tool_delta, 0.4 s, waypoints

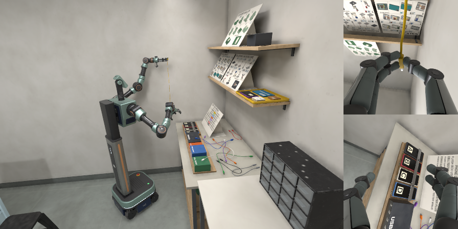R -10 729 1874, 24 74 63, 79 -52 32, 100, tips 0 -60 146, 12 57 147, -12 57 147. L -69 130 2116, 100 1 -8, 8 0 100, 3, tips 0 12 145, 12 -9 147, -12 -8 146. Base. Camera 1800, -3 35 93, 100 8 0

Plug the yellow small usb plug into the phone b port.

R547504522498525522474t500510500i500482493m500482493 L500501499499500500497t500488495i500510496m500510496 B500500500
